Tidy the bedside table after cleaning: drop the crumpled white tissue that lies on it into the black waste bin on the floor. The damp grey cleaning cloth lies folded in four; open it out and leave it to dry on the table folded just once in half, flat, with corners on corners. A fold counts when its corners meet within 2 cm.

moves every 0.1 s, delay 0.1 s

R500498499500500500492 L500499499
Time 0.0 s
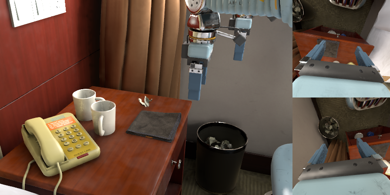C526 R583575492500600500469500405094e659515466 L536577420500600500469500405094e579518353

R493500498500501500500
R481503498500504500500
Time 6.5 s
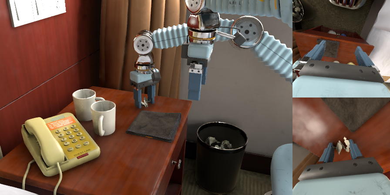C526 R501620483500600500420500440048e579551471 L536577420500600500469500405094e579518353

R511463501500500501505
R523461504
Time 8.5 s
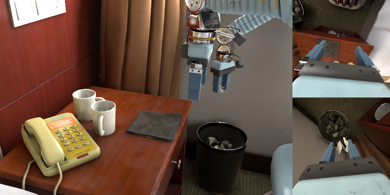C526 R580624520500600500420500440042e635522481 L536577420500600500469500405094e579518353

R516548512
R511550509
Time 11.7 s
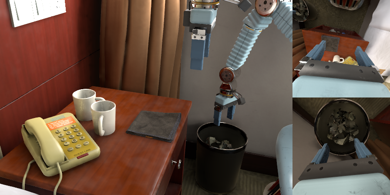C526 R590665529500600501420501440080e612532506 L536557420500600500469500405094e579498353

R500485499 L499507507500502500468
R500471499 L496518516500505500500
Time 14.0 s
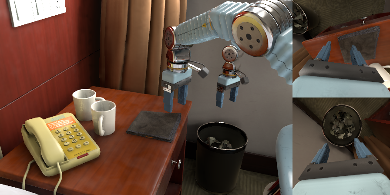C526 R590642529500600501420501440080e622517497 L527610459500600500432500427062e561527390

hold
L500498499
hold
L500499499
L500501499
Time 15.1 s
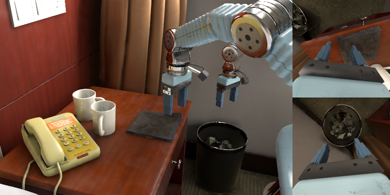C526 R590642529500600501420501440080e622517497 L527612459500600500431500427062e560528390

L500504498
L500504499500500499500
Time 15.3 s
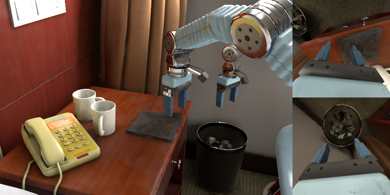C526 R590642529500600501420501440080e622517497 L527614459500600500431500427062e560528390

L500504499
L501504499500500500500
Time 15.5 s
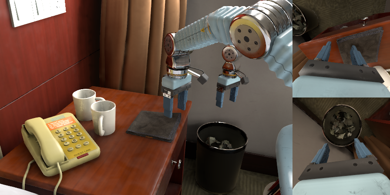C526 R590642529500600501420501440080e622517497 L527615459501600500431500427062e560529391

L501504499
L501504499
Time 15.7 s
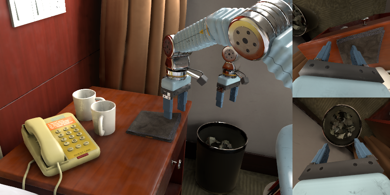C526 R590642529500600501420501440080e622517497 L527616458500600500431500427062e560529391

L500505499
L500505499
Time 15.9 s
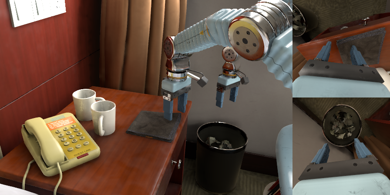C526 R590642529500600501420501440080e622517497 L527617458500600500431500427062e560529391

L500504500
L501504500
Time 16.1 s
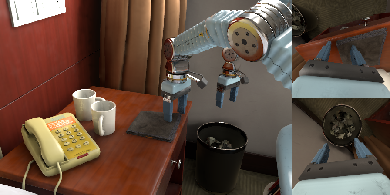C526 R590642529500600501420501440080e622517497 L527619458500600500431500427062e559530391

L501504499
L500504499
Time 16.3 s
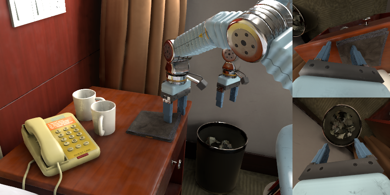C526 R590642529500600501420501440080e622517497 L527620458500600500431500427062e559530392

L500498499
hold
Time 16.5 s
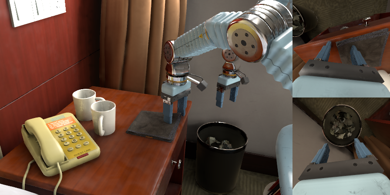C526 R590642529500600501420501440080e622517497 L527620458500600500431500427062e559530392

hold
hold
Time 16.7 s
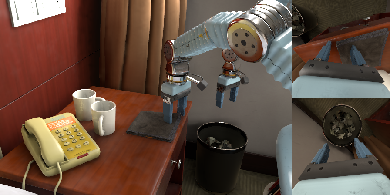C526 R590642529500600501420501440080e622517497 L527620458500600500431500427062e559530392

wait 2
L501497500
L501496500500500500460
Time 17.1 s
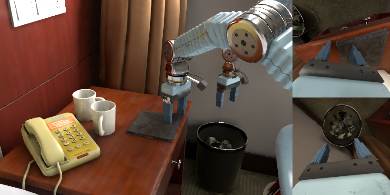C526 R590642529500600501420501440080e622517497 L527620458500600500431500427062e559530391

L501496499500500500460
L500498499500500500460
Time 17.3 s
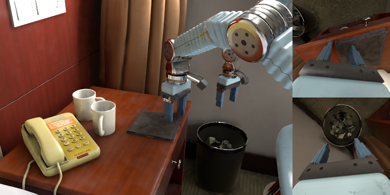C526 R590642529500600501420501440080e622517497 L527619458500600500431500427048e559530392

L500498499500500500460
hold
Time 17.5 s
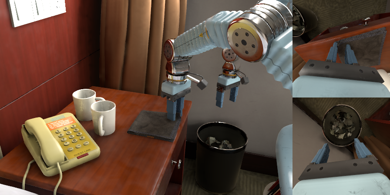C526 R590642529500600501420501440080e622517497 L527619458500600500431500427020e559530391

hold
hold
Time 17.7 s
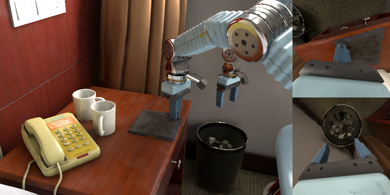C526 R590642529500600501420501440080e622517497 L527619458500600499431500427003e559530392

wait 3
L498489501500507499500
L495479502499513499500
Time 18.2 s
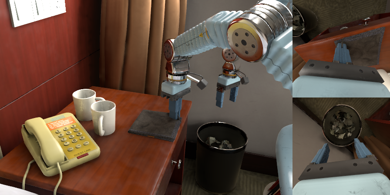C526 R590642529500600501420501440080e622517497 L527619458500600499431500427003e559530392

L494474502498517498500
L495475502497518498500
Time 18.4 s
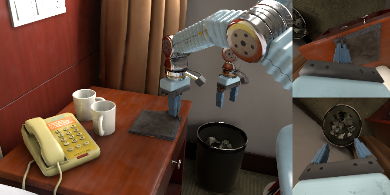C526 R590642529500600501420501440080e622517497 L526615459501600499425500434003e559530391

L494476502497518500500
L494477503497518501500
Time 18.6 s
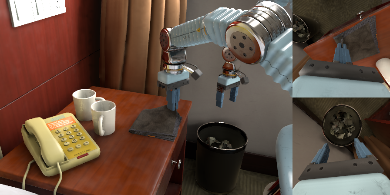C526 R590642529500600501420501440080e622517497 L525610460503600497417500444003e559532392

L494477503496518502500
L493477503496518503500
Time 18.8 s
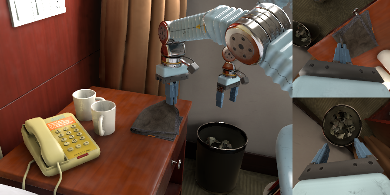C526 R590642529500600501420501440080e622517497 L523606460501600495411499455003e559532393

L493475503496518504500
L492476503496518504500
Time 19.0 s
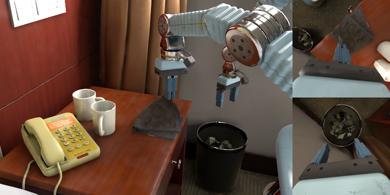C526 R590642529500600501420501440080e622517497 L522601461499600492406496467003e560534395

L493477503496518503500
L493478503496519503500
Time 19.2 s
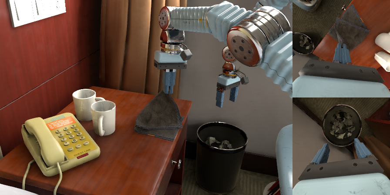C526 R590642529500600501420501440080e622517497 L520596462495599489402493479003e561535397

L494479503496519504500
L494478503496518504500
